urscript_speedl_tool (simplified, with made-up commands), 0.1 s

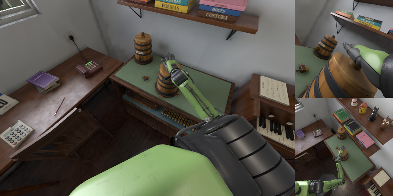R 138 496 564, -5 84 54, -5 -54 84, 30, tips 56 104 74, 27 143 97, 4 153 102, -18 144 97. Base. Camera 1484, 0 84 55, 100 0 0

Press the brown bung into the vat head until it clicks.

speedl(in_tool([-0.017, 0.008, 0.005, -0.04, -0.06, 0.02]), a=5)
rq_move(176)
set_thumb([0.000, 0.000, 0.000])
set_index([0.000, 0.000, 0.000])
set_middle([0.000, 0.000, 0.000])
set_ring([0.000, 0.010, 0.000])
set_base([0.000, 0.000, 0.00])
